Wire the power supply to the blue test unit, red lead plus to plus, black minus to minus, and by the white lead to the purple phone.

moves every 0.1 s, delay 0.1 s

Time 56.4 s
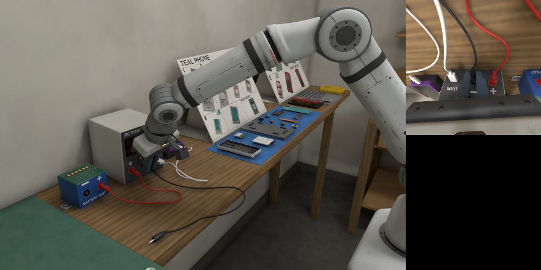C521 R464602451473587541434514427010e564513419

R491499508
R493500506
R495500505
R497500503
R500500500
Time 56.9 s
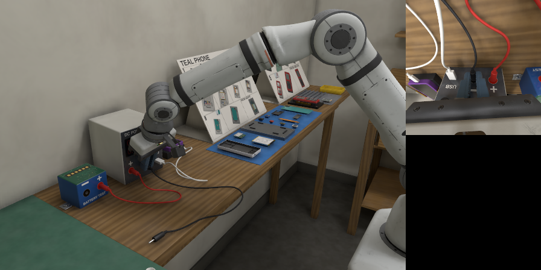C521 R463602452475588540433514427010e563515420

hold
hold
R500500500500500500514
hold
hold
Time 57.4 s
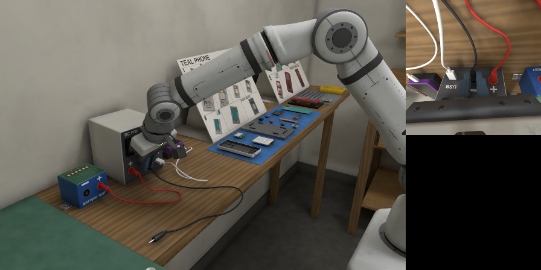C521 R463602452473587541433514427010e563514419

hold
R501498499
R503491495
R505484490500498500500
R508480479499490500500
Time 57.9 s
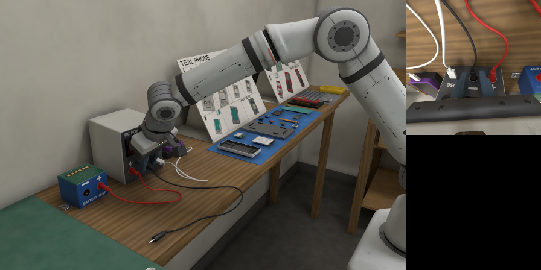C521 R464600451473587541434514426024e564513419

R509482469498480499500
R508486464498472499500
R506493464497468499500
R506498466497466499500
R506500468497465499500
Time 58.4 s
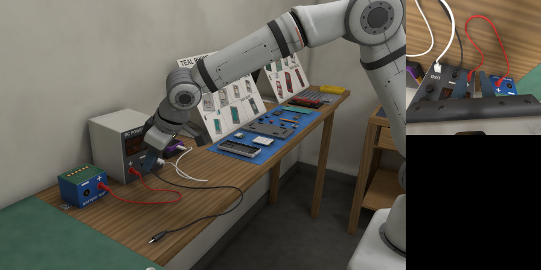C521 R468593434460589522473511404024e576505416

R506500468496465499500
R506501468496465499500
R507501467497465499500
R508502465497465499500
R509503463496465498500
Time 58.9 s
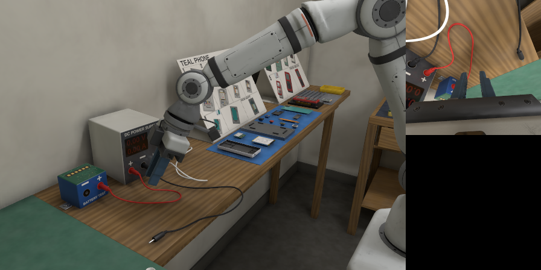C521 R472594417458590489537506407024e580503416

R510506460496466498500
R511511456497473499500
R511515455498481499500
R509515464499490499500
R506513476
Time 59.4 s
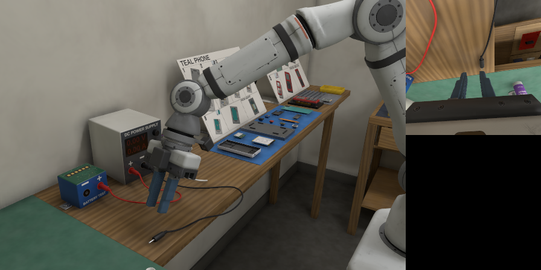C521 R477598396470590468575501434024e577504414

R504506488
hold
hold
hold
R500507500
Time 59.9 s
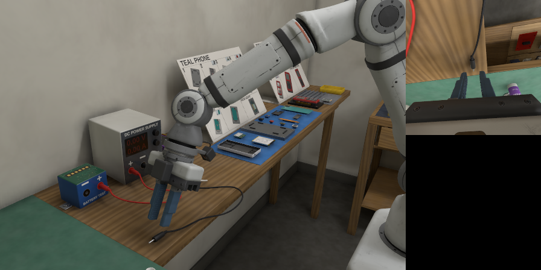C521 R478601390472590467576500436024e577505411

R500515500500499500500
R500519500
R500517500
R500512500
R500507500
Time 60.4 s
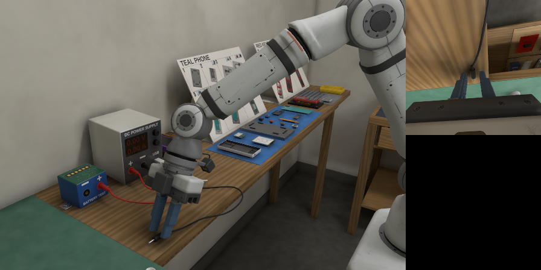C521 R478609390472590466577500436024e574507411

R500503500
hold
hold
R500500500500500500476
hold
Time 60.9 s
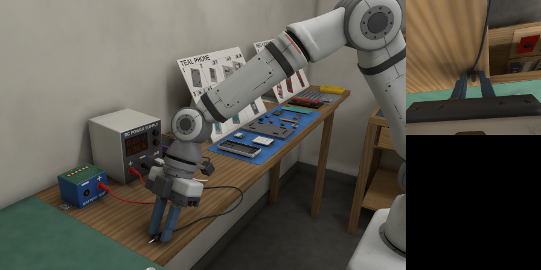C521 R478610390472590466577500436024e573507411

hold
hold
hold
hold
R500494500
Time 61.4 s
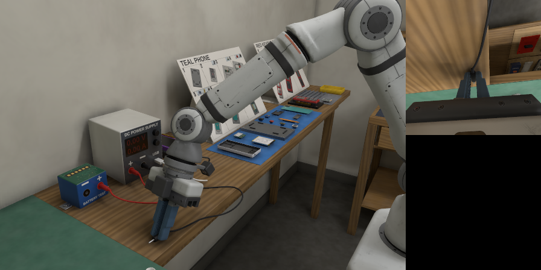C521 R478610390472590466577500436010e573507411

R500485500
R500478500
R500476500
R500481500
hold
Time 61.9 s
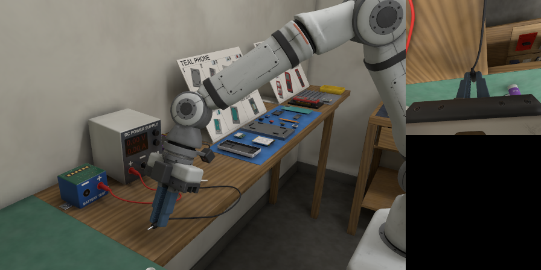C521 R478602390472590466577500436010e576505412

R500498500
hold
hold
R493495504500503500500
R486491509499507500500
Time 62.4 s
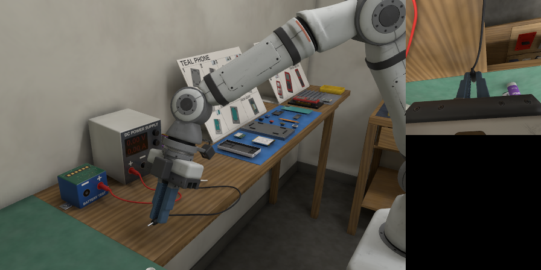C521 R478600390472590467577500436010e577504412

R479489513499517500500
R475489515500527499500
R475491515500532499500
R478495515500534499500
R480497514500534499500
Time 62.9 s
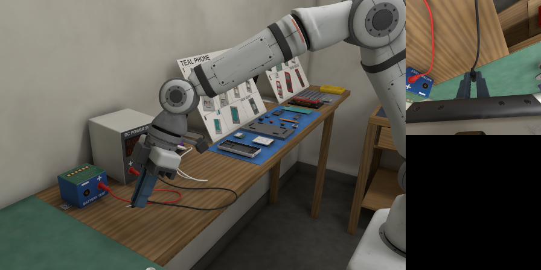C521 R466595398462590480544499410010e574506412

R481499513500534499500
R481501514500534499500
R481502514500534499500
R481504514500534499500
R479507516500534499500
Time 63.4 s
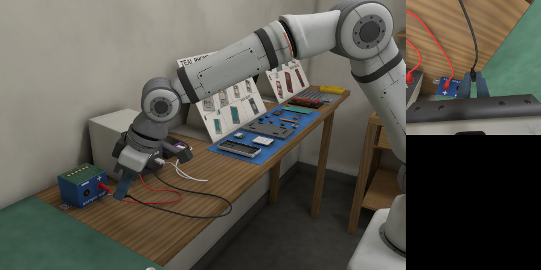C521 R456595405460591507482499402010e568511408

R476513517500530499500
R474517518500524500500
R477516515501514500500
R482512511
R491506505
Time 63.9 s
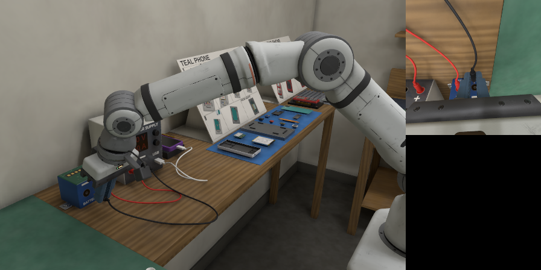C521 R443602414468592523443501418010e553524407

R497502502
hold
hold
R498499503499501500500
R495498505
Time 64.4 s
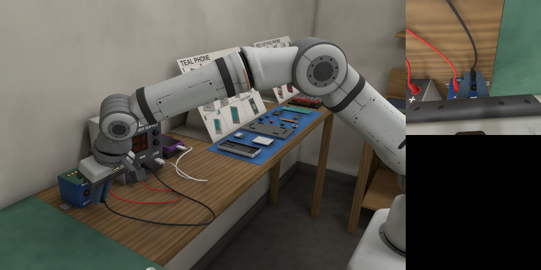C521 R442604414467592523444501417010e551527407

R493499506500501500500
R492499505
R491500506
R490500507
R490499508
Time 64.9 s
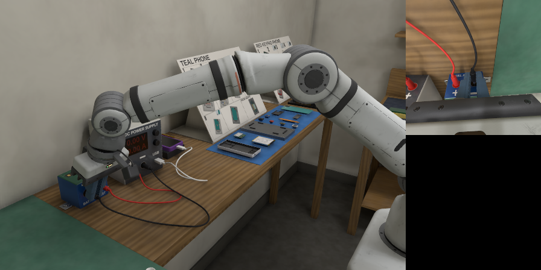C521 R438603417468592523442500418010e548530408

R491499507
R492500506
hold
R499499502
R503499499
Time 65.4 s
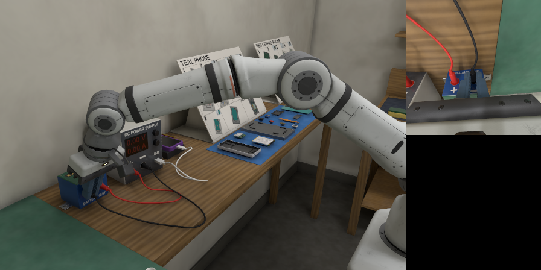C521 R436603419469592523442500418010e545534409

hold
hold
hold
R503499499500500499512
hold
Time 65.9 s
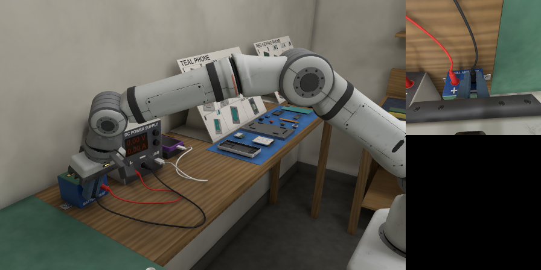C521 R436603419467592523443500418010e546532409

R503498499500500500500
hold
R502495498
R504487496
R511476492500500500515
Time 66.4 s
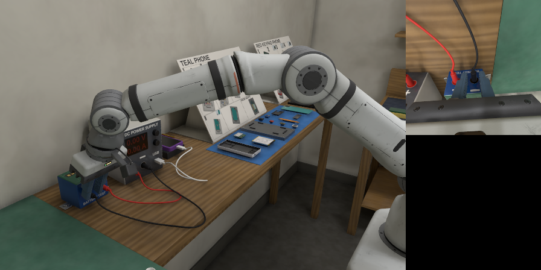C521 R437602418467592523443500418022e547531409

R518465487
R523458484500500500531
R524457483
R522463485500500499521
R516473488
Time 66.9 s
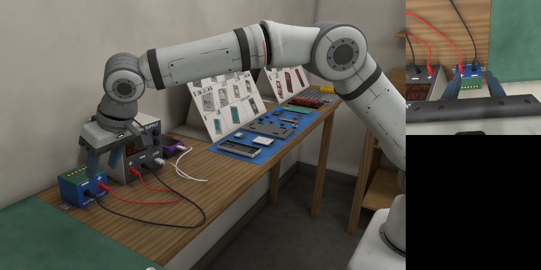C521 R447582411467591523443500418053e557520406

R509484493
R504493498
hold
R500500500
hold
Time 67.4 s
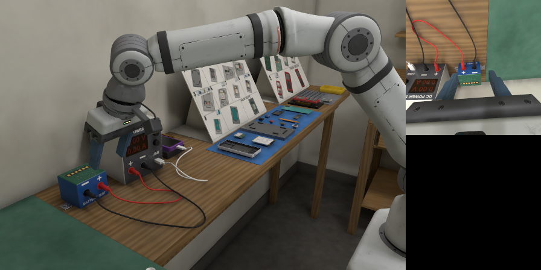C521 R451576408468592523443500418060e562515405

hold
hold
hold
hold
hold
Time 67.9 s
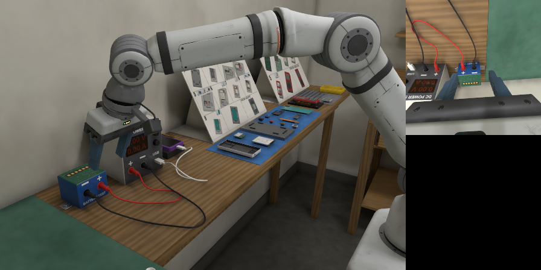C521 R451576408468592523443500418060e562516405

hold
hold
hold
hold
hold
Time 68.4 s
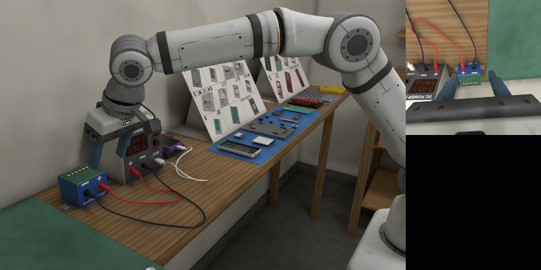C521 R451576408468592523443500418060e562516405

hold
hold
hold
hold
hold
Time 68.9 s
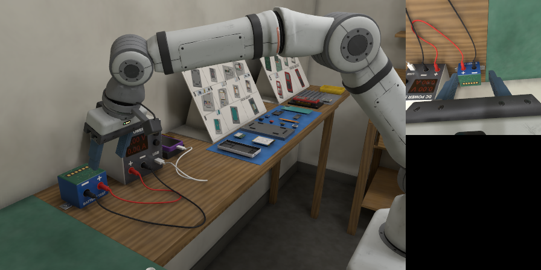C521 R451576408468592523443500418060e562516405

done
